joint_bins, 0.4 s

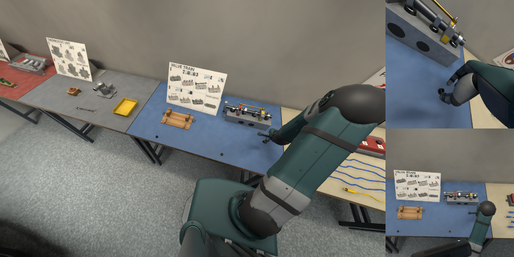R joints 22 37 126 -20 0, 515 -169 35, 0 0 -100, 93 -37 0, 14, tips 15 26 124, 15 66 125, 6 44 75. Torso joints 702. Base. Camera 8 191 780, 52 14 -84, 26 -97 0

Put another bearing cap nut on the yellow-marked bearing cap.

128 138 125 121 128 37 128 128 128 128 128 128 128 128 128 128 128 128 128
